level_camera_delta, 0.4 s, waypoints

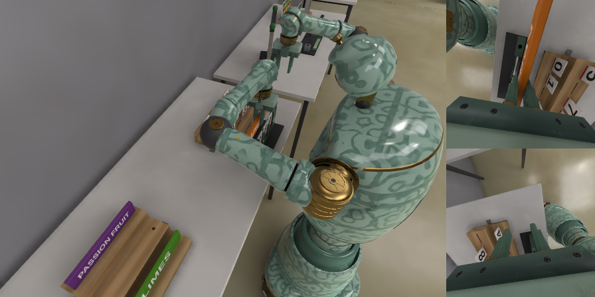R 256 641 1053, 0 100 1, 91 0 -42, 40. L 126 688 769, 0 100 -1, -90 0 43, 12. Base. Camera 1695, -1 74 67, 100 1 0

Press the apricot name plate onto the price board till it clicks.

R500500500 L517501521501500500488 B500500500
